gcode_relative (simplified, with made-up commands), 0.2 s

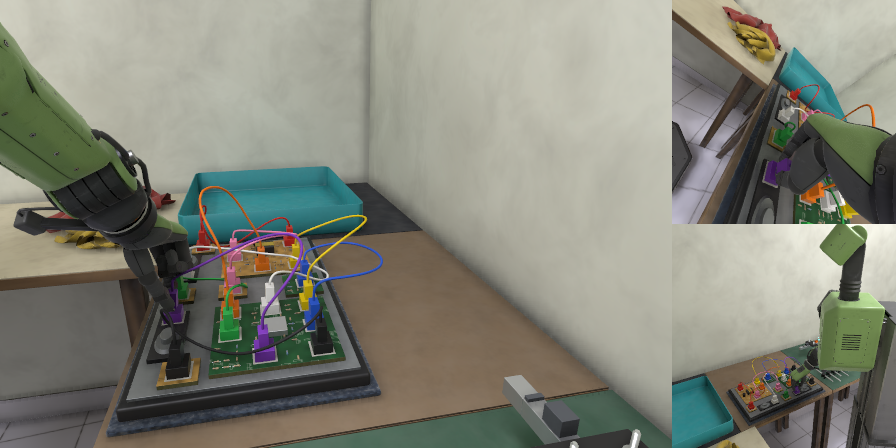R 198 -306 69, 8 -13 -99, 90 43 2, 4, tips 11 34 124, 16 61 126, 6 45 63, -10 43 56. Base. Camera -200 -754 359, 85 41 -32, 43 -90 -1

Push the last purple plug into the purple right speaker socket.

G91 G1 X-1.1 Y-1.6 Z-0.9 A0.7 B-0.5 C0.2 S0.0
